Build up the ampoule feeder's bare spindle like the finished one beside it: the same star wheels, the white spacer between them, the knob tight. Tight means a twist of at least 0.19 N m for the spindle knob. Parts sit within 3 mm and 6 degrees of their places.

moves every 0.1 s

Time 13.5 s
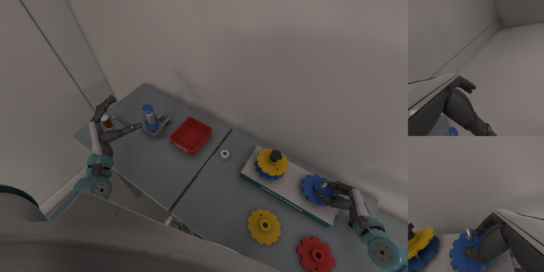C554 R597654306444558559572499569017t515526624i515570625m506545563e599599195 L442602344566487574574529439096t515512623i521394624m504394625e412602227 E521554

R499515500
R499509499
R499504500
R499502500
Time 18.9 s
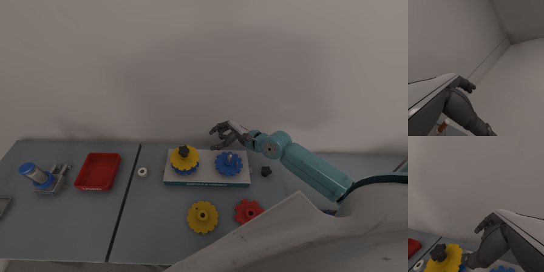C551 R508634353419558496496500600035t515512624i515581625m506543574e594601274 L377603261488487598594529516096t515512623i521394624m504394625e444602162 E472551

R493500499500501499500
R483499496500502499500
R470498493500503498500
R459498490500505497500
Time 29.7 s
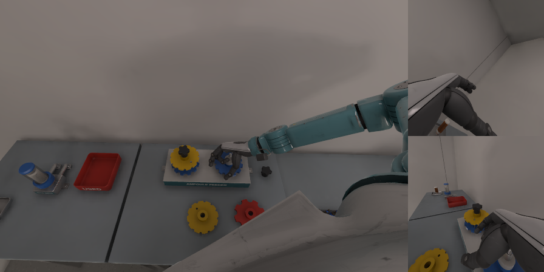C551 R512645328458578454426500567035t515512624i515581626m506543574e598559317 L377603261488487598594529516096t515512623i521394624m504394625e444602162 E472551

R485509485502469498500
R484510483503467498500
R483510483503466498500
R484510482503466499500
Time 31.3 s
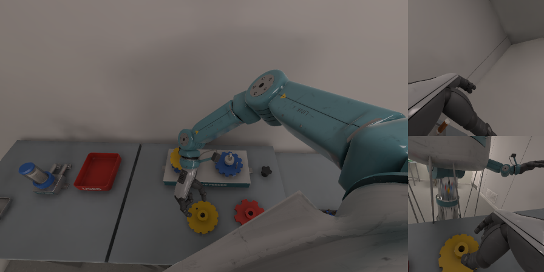C551 R493659302537586466433500425035t515512624i515581626m506543574e537568329 L377603261488487598594529516096t515512623i521394624m504394625e444602162 E472551

R502505499501500500500t500502500i500498500
R504511496t500504500i500497500m500500499
R506517493500499500500t501508499i501493499m500500497
R507521492t500501500i500498500m499500500
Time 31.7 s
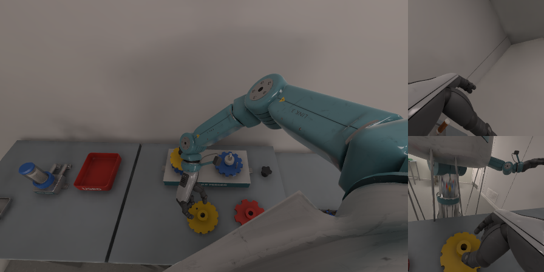C551 R495662301537587467434500425032t515515624i515579626m506544574e537570328 L377603261488487598594529516096t515512623i521394624m504394625e444602162 E472551

R507520493t500499500i500501500m500500501
R506516494
R504511496
R502507498
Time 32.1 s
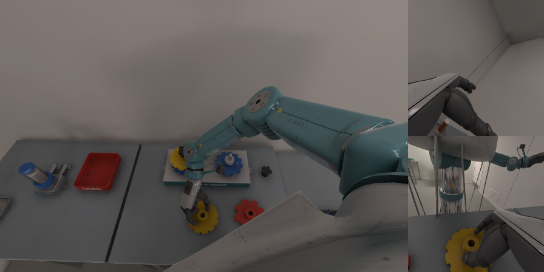C551 R498670298538587467434500425031t515515624i515578625m506544574e537576325 L377603261488487598594529516096t515512623i521394624m504394625e444602162 E472551

R501503500
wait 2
Rt500505500i500495500
hold
Ri500495500
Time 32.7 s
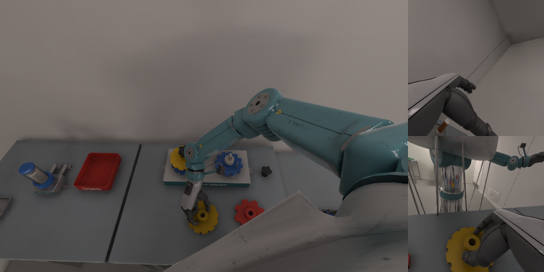C551 R498671298538587467434500425027t516518624i515575625m506544574e537576325 L377603261488487598594529516096t515512623i521394624m504394625e444602162 E472551

Rt499504500i500495500
Ri500495500
Rt500504500i500495500
R500501499t500499500i500495500
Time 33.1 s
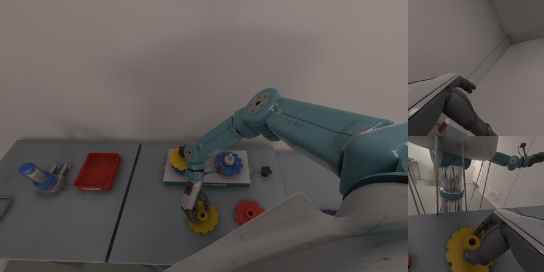C551 R498671299538587467434500425022t516521624i515570626m506544574e537576325 L377603261488487598594529516096t515512623i521394624m504394625e444602162 E472551

Ri500495500
Ri500494500
Ri500496500
Rt500507499i500495498m500500499
Rt500514498i501490497m500500497
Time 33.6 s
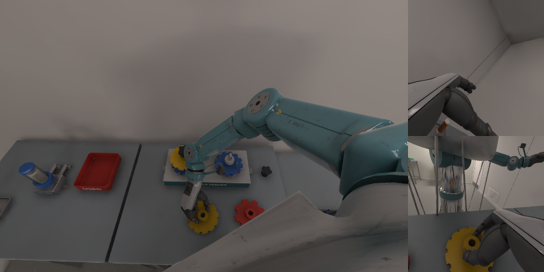C551 R498671298537587467434500425021t516519624i515566626m506544574e537576325 L377603261488487598594529516096t515512623i521394624m504394625e444602162 E472551

Rt501519496i502486495
Rt501517497m500500497
R500499500t501517497i502485496m500500497
R500494500m500500497
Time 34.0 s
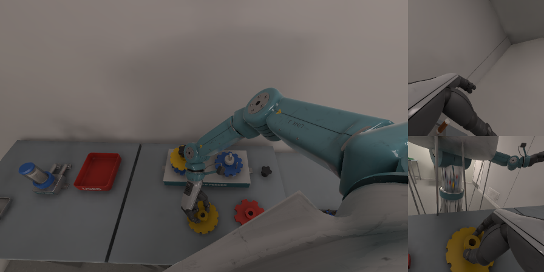C551 R498671298538587467434500425019t516521624i515566625m507544570e537576325 L377603261488487598594529516096t515512623i521394624m504394625e444602162 E472551

R501488502500504500500t501514497i502487496m500500497e513492507
R503482506500509500500t500508499i501491498m500500497e524488510
R507477511500517500500t500506499i501492498m500500497
R509475515500525500500t500509499i501491498m500500497
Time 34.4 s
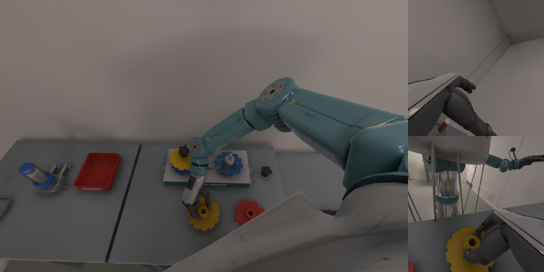C551 R499664300533587463425501434019t516521625i515566625m507544566e546571329 L377603261488487598594529516096t515512623i521394624m504394625e444602162 E472551

R512475518500530500500t500511498i501489497m500500497
R513476519500533501500t501513498i502488497m500501498
R514477519500534501500t501514497i502486496
R513476519499535500500t501516496i502485495m500501499
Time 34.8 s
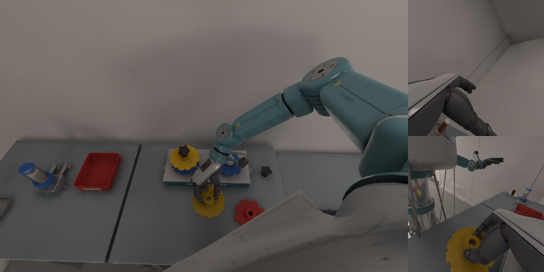C551 R503654307515587453405500470019t515521625i515566625m507544563e569561331 L377603261488487598594529516096t515512623i521394624m504394625e444602161 E472551

R513477519499535500500t501516496i502484495
R514478519500534500500
R514480518500534500500
R513483517500534500500
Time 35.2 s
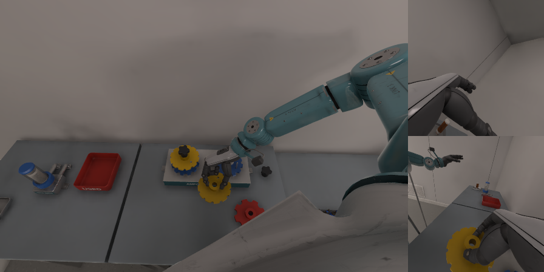C551 R508644316487587452404500527019t515522624i515566625m507545563e588552326 L377603261488487598594529516096t515512623i521394624m504394625e444602162 E472551

R513487517500534500500
R513489518500535500500
R513491517500535500500
R512492517500534500500e522504481
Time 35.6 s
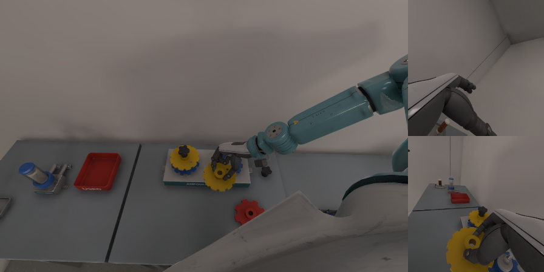C551 R512639323467587463426500567019t515522624i515566625m507545563e599548320 L377603261488487598594529516096t515512623i521394624m504394625e444602162 E472551

R512494517500534500500e522511479
R514497516500534500500e515513483
R512497516501535500500
R511497517501535500500
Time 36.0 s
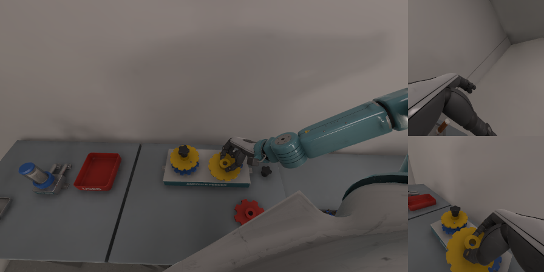C551 R517637331453587483468501595019t515522624i515566625m507545563e605552313 L377603261488487598594529516096t515512623i521394624m504394625e444602162 E472551

R510498517500534500500
R510498516500534500500
R510498515500534500500e481512513
R509499515501532499500
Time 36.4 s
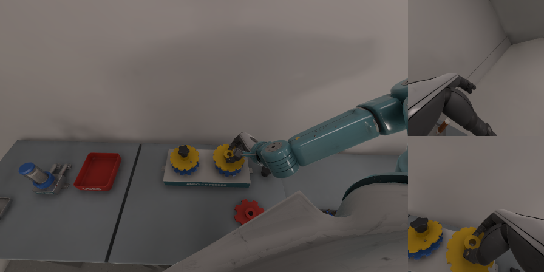C551 R522636340451587511525501597019t515522624i515566625m507545563e600557316 L377603261488487598594529516096t515512623i521394624m504394625e444602162 E472551

R506501513501526499500
R504504509500518500500
R502505505500510500500
R501505502
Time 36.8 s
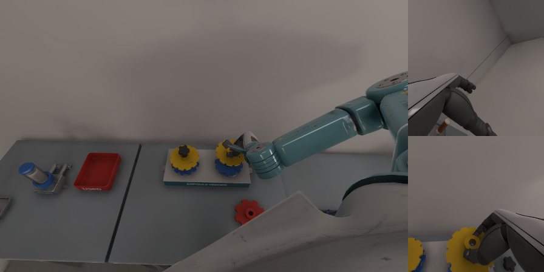C551 R525637344457587525551501586019t515522624i515566625m507545563e594561320 L377603261488487598594529516096t515512623i521394624m504394625e444602162 E472551

R500504500
hold
hold
hold
R500501502
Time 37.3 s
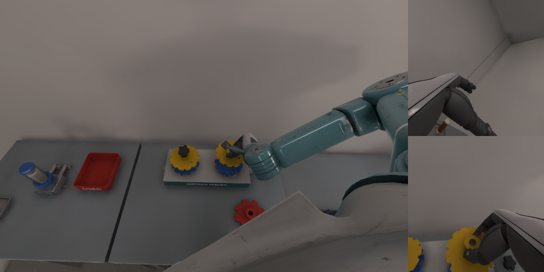C551 R525638344457587525551500586019t515522624i515566625m507545563e594562320 L377603261488487598594529516096t515512623i521394624m504394625e444602162 E472551

R500503503499499500500
R500507502499498500500
R500510502499498500500
R500513501
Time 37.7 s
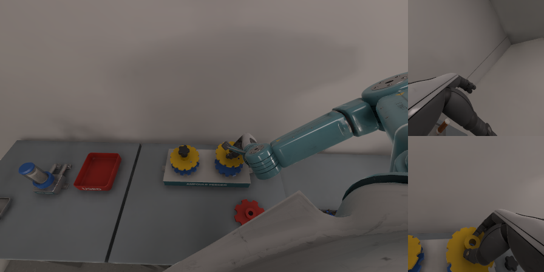C551 R525641345457587523550501587019t515522624i515566625m507545563e593562320 L377603261488487598594529516096t515512623i521394624m504394625e444602162 E472551

R500514500e498510497
R500515499e498512496
R500513500e498511496
R500510500e499508497
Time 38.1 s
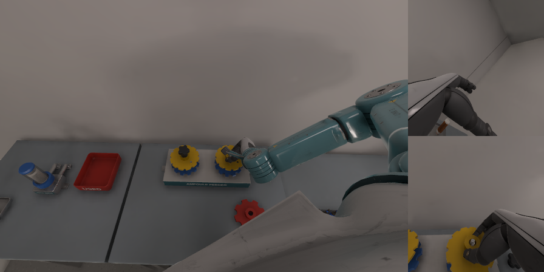C551 R525647345457587523550502587019t515522624i515566625m507545563e592567318 L377603261488487598594529516096t515512623i521394624m504394625e444602162 E472551

R500507500e500506497
hold
hold
hold
Rt500512497i502489497
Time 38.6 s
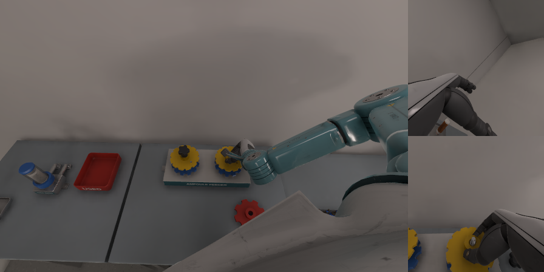C551 R524649345457587523549501587019t515521624i515566625m507545563e593568318 L377603261488487598594529516096t515512623i521394624m504394625e444602162 E472551

Rt500504499i501496499
Rt500499500i500501500
R500500500500499500500t500499500
R500496500t500498500i499502500
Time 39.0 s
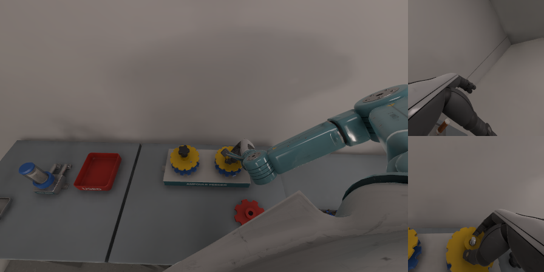C551 R525649345457587523549501587021t515520624i515567625m507545563e593568318 L377603261488487598594529516096t515512623i521394624m504394625e444602162 E472551

R500491500500501500500t500498500i500502500
R500486500500501500500t500495500i500507500m500499502
R500483500t500491500i500513500m500499505
R500484500t500494500i500511500m500498507
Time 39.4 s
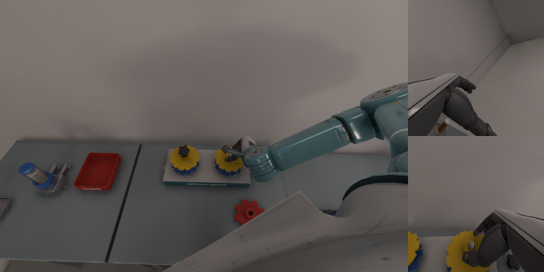C551 R525643345457587523549501587030t515515624i515575625m507544565e594566318 L377603261488487598594529516096t515512623i521394624m504394625e444602162 E472551

R500488500t500498500m500499507
Rm500500506
R500498500
hold
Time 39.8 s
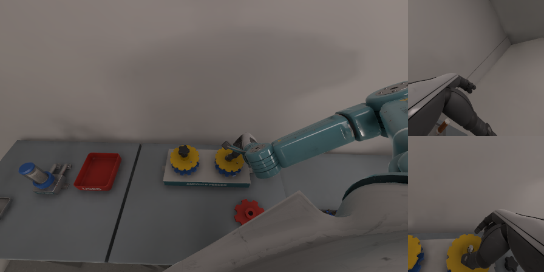C551 R525640345457587523549501587035t515512624i515581625m507543573e596564317 L377603261488487598594529516096t515512623i521394624m504394625e444602162 E472551

Rm499500501
hold
Rt500497501i501504501m500500505
Rt500490501i502512501m499503521
Rt500482500i505519500m498525542
Rt500480498i505519498m498549543
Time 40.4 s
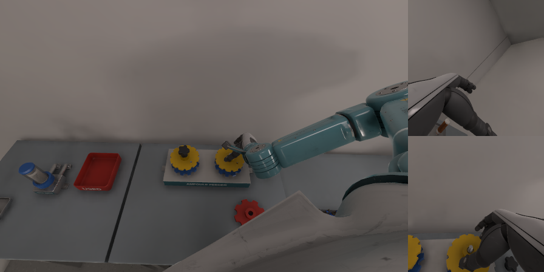C551 R525640345457587523549501587053t515502625i517593626m505547598e596564317 L377603261488487598594529516096t515512623i521394624m504394625e444602162 E472551

Rt500485498i502513498m499557528
Ri502506498m500535509
Rm500519501
hold
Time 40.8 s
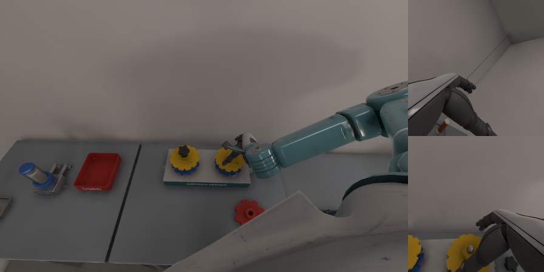C551 R525640345457587523549501587096t515488623i521603625m504602626e596564317 L377603261488487598594529516096t515512623i521394624m504394625e444602162 E472551

hold
hold
R507500500498501498500t500510502i500497500m500495500
R516502499496501495500t500516502i500491500m500489500
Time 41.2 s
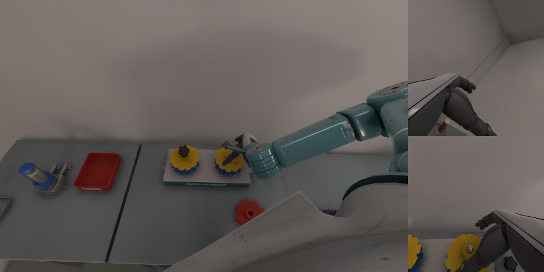C551 R526640345458588522550502587096t515490623i521600626m504605626e596564317 L377603261488487598594529516096t515512623i521394624m504394625e444602162 E472551

R529505498492502491500t500515501m500489500
R540509497488503488500t500510500i500494499m500489500
R547515497486503486500t500509499i500493499m500489499
R549521497486503485500t500504500i500490500m500488500
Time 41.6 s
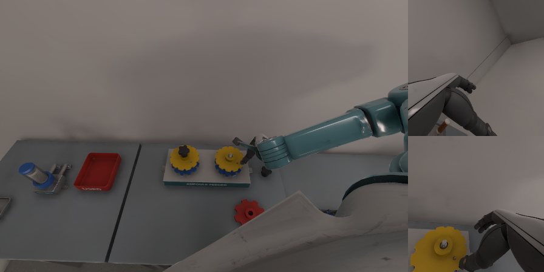C551 R542645344473596509553507584069t515507625i521590626m504590625e602559314 L377603261488487598594529516096t515512623i521394624m504394625e444602162 E472551

R547525497486504486500t500505500i500491500m500495500e506493497
R541525497487504489500t500504500i500496500m500496500e501496500
R530519498491503492500t500502500i501500500m500499500
R519512499494502494500t500507500i500497500m500497500
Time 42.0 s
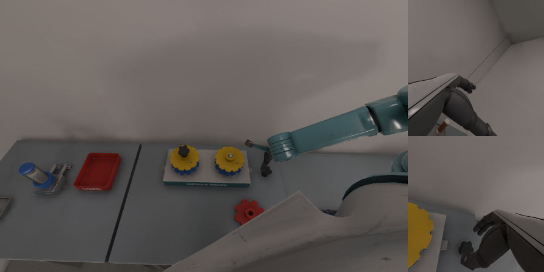C551 R560655342490599493559512580056t515512624i521582626m504583625e604557313 L377603261488487598594529516096t515512623i521394624m504394625e444602162 E472551

R509506499t500501500i500499500m500499500
Rt500506499i500495499m500497499
Rt500498500i500501500m500499500
Rm500501500
R500501501t500499500i500499500m500498500
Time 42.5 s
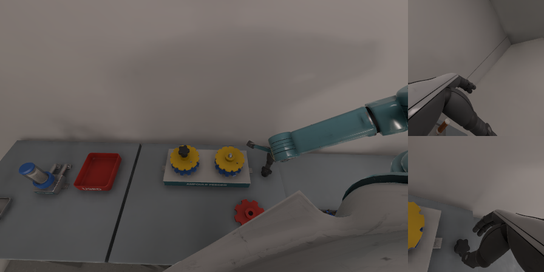C551 R562656342492599490560512579052t515514624i521581626m504581625e603557313 L377603261488487598594529516096t515512623i521394624m504394625e444602162 E472551

R499505500t500504500i500496500m500499500
R499510499t500502500i500498500m500498500
R498516499t500504500i500498500m500499500
R498520499t500499500i500501500
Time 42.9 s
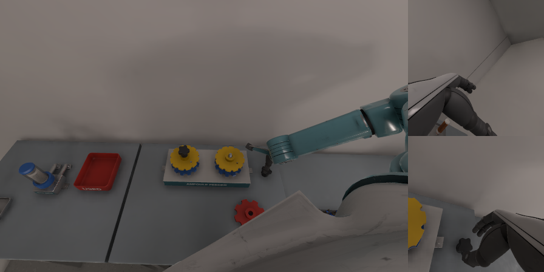C551 R562660341493599490560512579047t515517624i521578626m504579625e602560314 L377603261488487598594529516096t515512623i521394624m504394625e444602162 E472551

R498519499
R499516498i500501500
R499511498
R500507499
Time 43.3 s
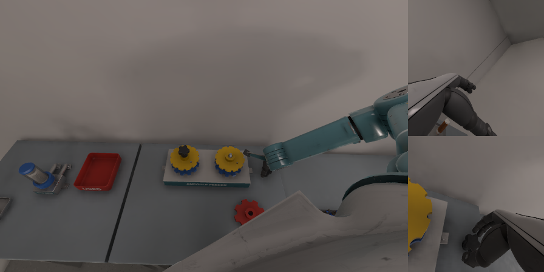C551 R561667341492599490560512579048t515516624i521578626m504579625e599564315 L377603261488487598594529516096t515512623i521394624m504394625e444602162 E472551

hold
hold
hold
Rt500505500i500495500m500495500
hold
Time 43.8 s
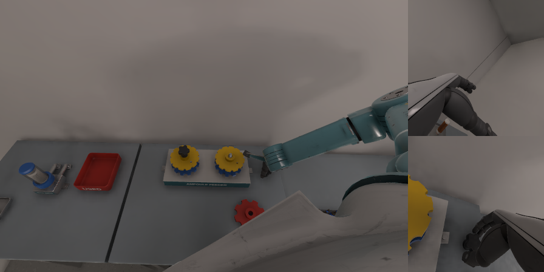C551 R561668341492599490560512579047t515516624i521577626m504578625e598564315 L377603261488487598594529516096t515512623i521394624m504394625e444602162 E472551

Rt500505500i500495500m500495500
Rt500504500i500495500m500495500
Rt500504500i500495500m500495500
Rt500499500i500499500m500495500
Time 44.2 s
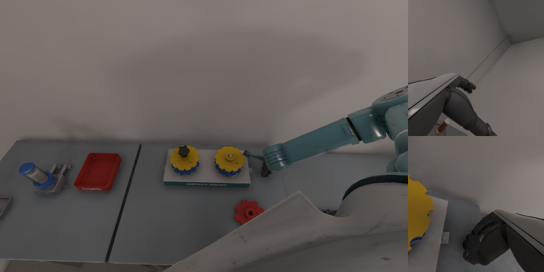C551 R561668341492599491560512579036t515520625i521571626m504571625e598564315 L377603261488487598594529516096t515512623i521394624m504394625e444602162 E472551

Rt500504499i500497499m500500499
Rt501511498i500494498m500499499
Rt501517497i500491498m500498499
Rt501516497i500490498m500496499
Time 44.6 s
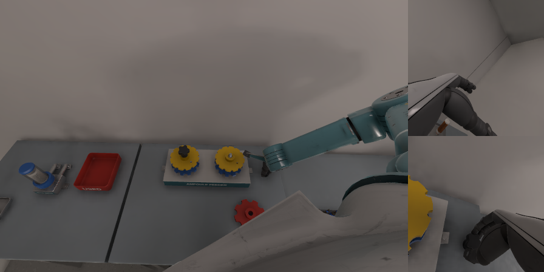C551 R561668341492599491560512579034t515522624i521571625m504572625e598564315 L377603261488487598594529516096t515512623i521394624m504394625e444602162 E472551

R500498500i499489498m500495499
R499494500500499500500t501515497m500494499
R498489500500496500500
R497483500500491500500
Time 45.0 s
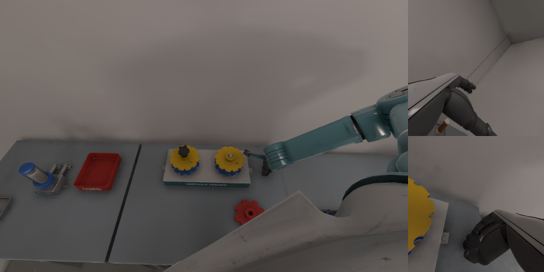C551 R561665341493599490558512580034t515522624i521570625m504571625e599563315 L377603261488487598594529516096t515512623i521394624m504394625e444602162 E472551

R495480501500484500500
R491480501500476500500
R489480502500470500500
R488481501500467500500
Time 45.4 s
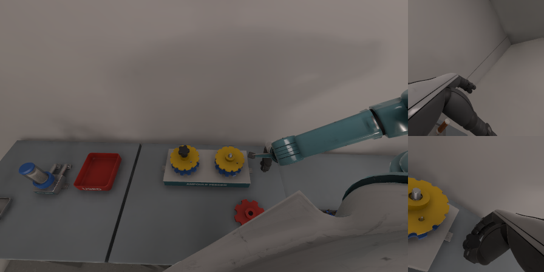C551 R557656341497599488523512597034t515522624i521570625m504571625e605557312 L377603261488487598594529516096t515512623i521394624m504394625e444602162 E472551

R488481501500466500500
R488482501500465500500
R487482502500465500500
R487482501500466500500
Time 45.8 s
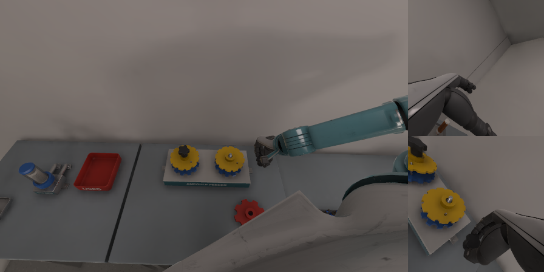C551 R552648342504599489473512595034t515522624i521570625m504571625e610551308 L377603261488487598594529516096t515512623i521394624m504394625e444602162 E472551

R487481501500466500500
R488482501500466500500
R489484501500466500500
R489487501500466500500
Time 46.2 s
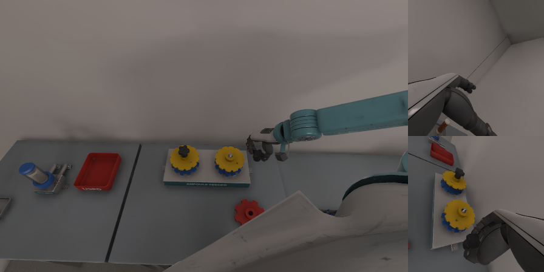C551 R547641342508599492430512571034t515522624i521570625m504571625e613547305 L377603261488487598594529516096t515512623i521394624m504394625e444602162 E472551

R488490501500466500500
R488493501500467500500e493497511
R488494501500467499500e490497513
R488493501500466499500
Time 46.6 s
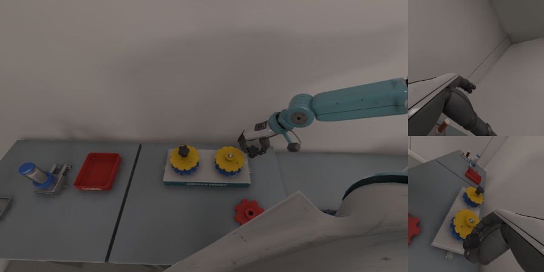C551 R542637343512599497405512530034t515522624i521570625m504571625e610545309 L377603261488487598594529516096t515512623i521394624m504394625e444602162 E472551

R488494499499465500500
R488494500499464501500
R487494501500464501500
R488495500500465500500
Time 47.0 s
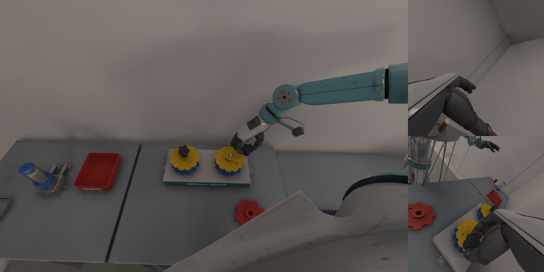C551 R537635343511599503403512479034t515522624i521570625m504571625e604546315 L377603261488487598594529516096t515512623i521394624m504394625e444602162 E472551

R488497500500466500500
R488497501500465500500
R488498501500465500500
R489498501500466500500e473502518
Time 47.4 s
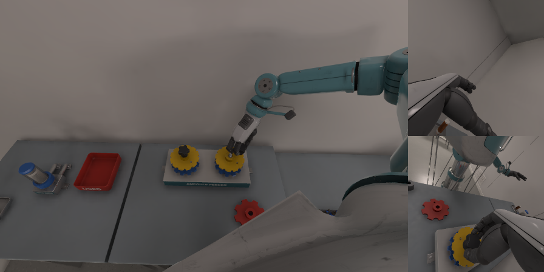C551 R531634344509599508426512434034t515522624i521570625m504571625e595549322 L377603261488487598594529516096t515512623i521394624m504394625e444602162 E472551

R489498501500466500500e472501517
R488497501500466500500e471501516
R489499501501466499500
R490500501501468499500
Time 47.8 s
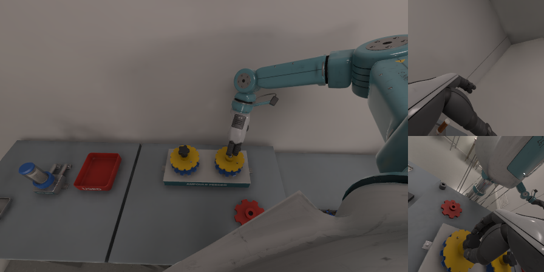C551 R527633344504599512467512406034t515522624i521570625m504571625e583549329 L377603261488487598594529516096t515512623i521394624m504394625e444602162 E472551

R491501501500473500500
R494503501500481500500
R496505500500489500500
R498505500
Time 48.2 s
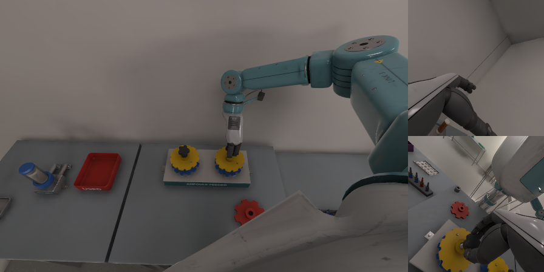C551 R524634345501599512492512401034t515522624i521570625m504571625e575551332 L377603261488487598594529516096t515512623i521394624m504394625e444602162 E472551

R500504500500499500500
hold
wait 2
R500501500
R501504501500500499500
